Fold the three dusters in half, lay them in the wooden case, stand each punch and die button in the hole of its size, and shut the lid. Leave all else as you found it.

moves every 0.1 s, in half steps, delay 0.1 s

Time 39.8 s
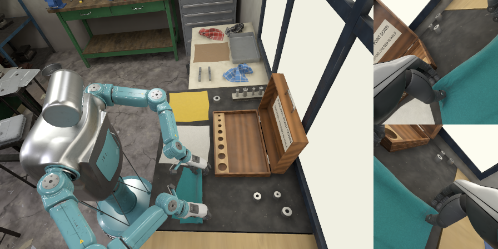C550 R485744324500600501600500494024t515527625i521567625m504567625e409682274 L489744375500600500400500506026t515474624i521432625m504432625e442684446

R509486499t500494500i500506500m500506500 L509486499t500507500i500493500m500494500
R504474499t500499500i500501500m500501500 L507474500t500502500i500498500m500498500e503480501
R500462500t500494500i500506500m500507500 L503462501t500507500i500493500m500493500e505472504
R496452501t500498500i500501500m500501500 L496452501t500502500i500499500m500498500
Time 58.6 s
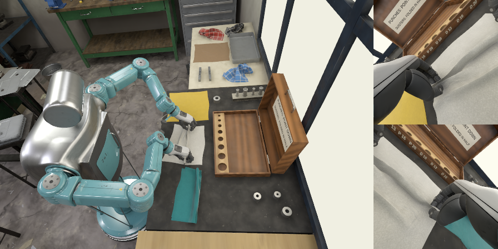C550 R468748397502600500599498489006t516541621i521560623m504565623e435689327 L474748448501600500401501511009t516460620i521437624m504435623e413681512

R497510499t500495502i500502501 L498510501t499506502
Rt500495502i500502501m500498501
L498512501t500504501i500497501
Rt500494502 Lt500504501m500501501
Lt500504501i500496501
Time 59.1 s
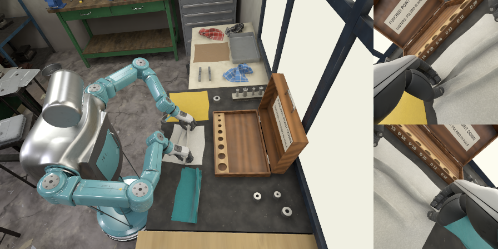C550 R468747397502600500599498489012t516536623i521563624m504565625e435689327 L474748447502600500401502511014t515465623i521437624m504435624e413681512

Lt500505501
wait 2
R496504501501500504500i500502501 L496512501
R494498502500500507500t499493502i500503501m500501501
R491496501501500504500t499489501i500507501m500505500 Lt500504502
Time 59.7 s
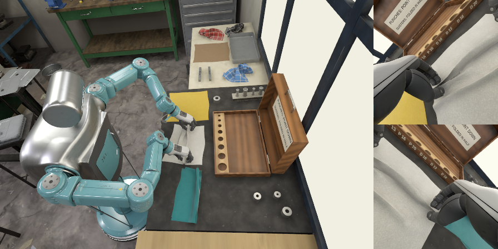C550 R467747397501600500599499489016t516533624i521564625m504565625e435689327 L474747447502600500401502511015t515466623i521436624m504436624e413681512

R488496500499500498500t500495500i500502500m500501500 Lm500499501
R488496500498500494500t500492500i500506500m500506500
R488500503500500493500t500490500i500509500m500509500
R492506503t500491500 Lm500500501
